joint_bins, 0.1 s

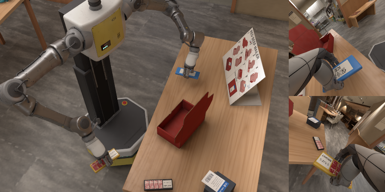R joints 45 98 -94 123 0 -36 111, 501 -480 163, 8 0 -100, 98 -20 8, 53, tips 13 16 134, 26 85 135, 7 85 135, -11 47 60. L joints 2 58 -18 124 75 -65 -36, 451 312 91, 0 0 -100, -33 94 0, 53, tips 13 -15 134, 25 -84 135, 7 -84 135, -11 -47 60. Torso joints 826. Base. Camera 1189 -866 1592, -43 45 -78, 76 64 -5

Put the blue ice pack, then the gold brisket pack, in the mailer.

128 128 128 128 128 128 128 95 128 128 128 128 128 128 128 128 128 128 128 128 133 120 125 134 111 122 153 95 128 128 128 128 128 128 128 128 128 128 128 128 128 128 128 128
